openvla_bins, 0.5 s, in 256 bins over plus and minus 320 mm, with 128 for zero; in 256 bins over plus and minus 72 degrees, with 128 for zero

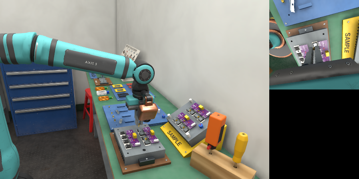R 19 139 797, -3 93 36, 95 -8 30, 8. Base. Camera 497, 3 -93 -36

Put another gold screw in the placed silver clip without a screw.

129 132 128 128 128 128 11 128 128 128
